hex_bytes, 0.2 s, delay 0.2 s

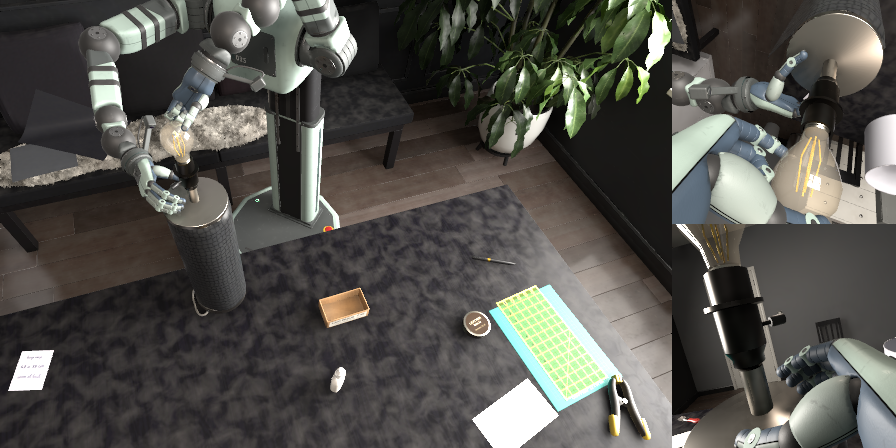R -270 767 625, 93 34 -16, -6 -28 -96, 57, tips 16 5 105, 18 74 106, 3 75 105, -9 76 102. L -249 600 632, -27 26 -93, 55 -75 -37, 41, tips 12 -1 104, 13 -73 105, 5 -37 62, -8 -33 55. Camera 1200, 5 81 59, 100 -7 0

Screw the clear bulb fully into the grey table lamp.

8017FD7FB8008008004A180080080080080080080080080080080080081680A80494F672891AFC8007987FD7FF8008008008017E38007F37E5
